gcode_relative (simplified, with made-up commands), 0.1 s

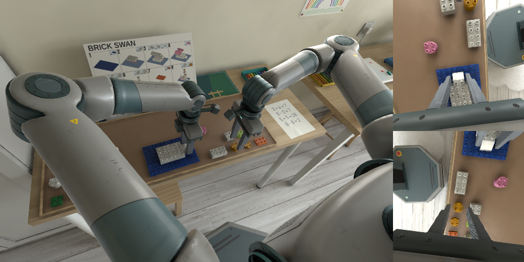R 449 -137 63, 0 0 -100, 99 -17 0, 45. L 529 38 42, 0 0 -100, -99 14 0, 40. Camera 167 268 713, 49 -36 -80, -50 -86 8

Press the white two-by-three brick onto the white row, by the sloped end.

T1 G91 G1 X2.0 Y14.5 Z-0.7
T2 G91 G1 X7.5 Y17.6 Z6.2
